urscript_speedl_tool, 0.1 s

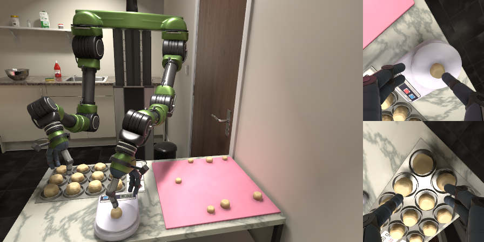R -442 468 772, 0 100 0, -84 0 54, 72, tips 0 -45 146, 12 44 147, -12 44 147. L -163 464 611, 0 100 0, -46 0 -89, 64, tips 0 41 146, 12 -40 147, -12 -40 147. Base. Camera 563, 1 32 95, 100 -4 0

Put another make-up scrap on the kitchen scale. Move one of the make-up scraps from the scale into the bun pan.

speedl(in_tool([0.016, -0.231, -0.017, 0.00, 0.00, 0.00]), a=5) # right
rq_move(108) # right
set_thumb([0.000, 0.000, 0.000]) # right
set_index([0.000, 0.000, 0.000]) # right
set_middle([0.000, 0.000, 0.000]) # right
speedl(in_tool([0.037, -0.204, 0.004, -0.01, 0.00, 0.04]), a=5) # left
rq_move(123) # left
set_thumb([0.000, 0.000, 0.000]) # left
set_index([0.000, 0.000, 0.000]) # left
set_middle([0.000, 0.000, 0.000]) # left
set_base([0.000, 0.000, 0.00])
